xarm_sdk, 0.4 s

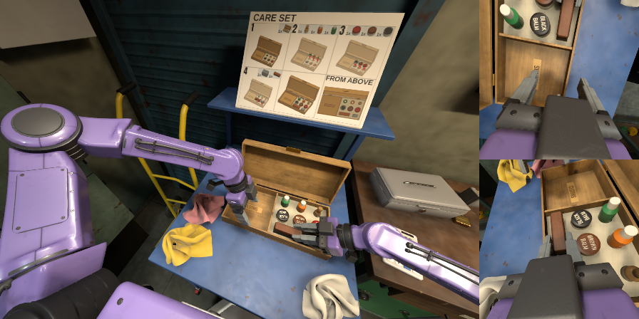R 388 -105 868, 8 82 -57, 100 -9 0, 27. L 398 63 918, -3 -34 -94, -100 9 0, 80. Base. Camera 128 23 1411, 70 20 -69, 27 -96 0
right.set_servo_cartesian([388.4, -105.1, 868.0, 179.5, -55.6, 85.1])
right.set_gripper_position(245)
left.set_servo_cartesian([398.2, 63.3, 918.0, 180.0, -20.0, -95.3])
left.set_gripper_position(723)
base.move(0.0, 0.0, 0.0)

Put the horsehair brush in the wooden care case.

right.set_servo_cartesian([390.1, -105.1, 865.1, 179.6, -55.6, 85.0])
right.set_gripper_position(0)
left.set_servo_cartesian([398.9, 63.1, 917.5, 179.9, -20.0, -95.3])
base.move(0.2, 0.0, 0.0)
